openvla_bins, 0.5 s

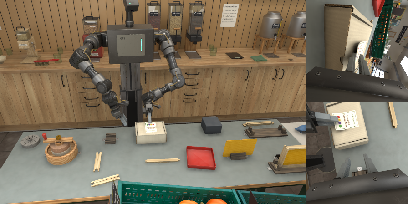R -186 133 1525, 42 77 48, 10 48 -87, 40. L -22 145 1623, 9 87 -49, 7 -49 -87, 11. Base. Camera 1910, 1 -86 -51

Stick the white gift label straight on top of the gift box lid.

198 138 143 128 127 129 93 154 86 143 133 128 129 28 128 128 128
